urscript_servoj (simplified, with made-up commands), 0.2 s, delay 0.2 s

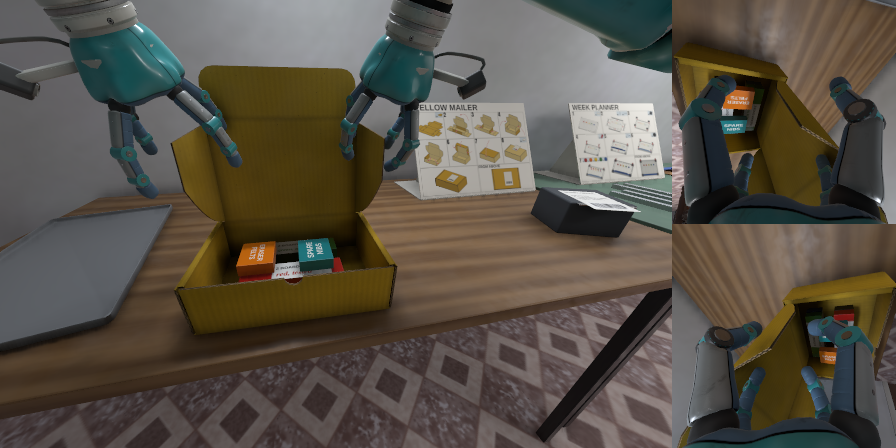R joints 68 44 -47 111 -117 94 131, 505 -131 984, 41 15 -90, -48 87 -7, 66, tips 0 -40 124, 42 0 123, 0 40 123, -41 0 123. L joints 68 40 -47 109 -119 95 134, 505 113 983, 41 -16 -90, 46 89 5, 120, tips 0 67 123, 70 0 122, 0 -66 123, -68 0 123. Torso joints 414. Base. Head -11 27. Camera 167 -17 1036, 88 -16 -45, -18 -98 0
right: servoj([1.1917, 0.7623, -0.8248, 1.9301, -2.0458, 1.6320, 2.2928])
right: rq_move(122)
right: set_thumb([0.000, -0.040, 0.124])
right: set_index([0.042, 0.000, 0.123])
right: set_middle([0.000, 0.040, 0.123])
right: set_ring([-0.041, 0.000, 0.123])
left: servoj([1.1954, 0.7003, -0.8184, 1.9062, -2.0764, 1.6571, 2.3317])
left: rq_move(12)
left: set_thumb([0.000, 0.067, 0.123])
left: set_index([0.070, 0.000, 0.122])
left: set_middle([0.000, -0.066, 0.123])
left: set_ring([-0.068, 0.000, 0.123])
set_torso([0.414])
set_base([0.000, 0.000, 0.0000])
set_head([-0.1846, 0.4694])

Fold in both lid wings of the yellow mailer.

right: servoj([1.2378, 0.8423, -0.8095, 1.9043, -1.8657, 1.6328, 1.8660])
right: set_index([0.040, 0.000, 0.123])
right: set_ring([-0.040, 0.000, 0.123])
left: servoj([1.2334, 0.7966, -0.7952, 1.8899, -1.9002, 1.6444, 1.9089])
left: rq_move(0)
left: set_thumb([0.000, 0.095, 0.108])
left: set_index([0.095, 0.000, 0.109])
left: set_middle([0.000, -0.095, 0.108])
left: set_ring([-0.108, 0.000, 0.096])
set_base([0.000, 0.000, 0.0001])
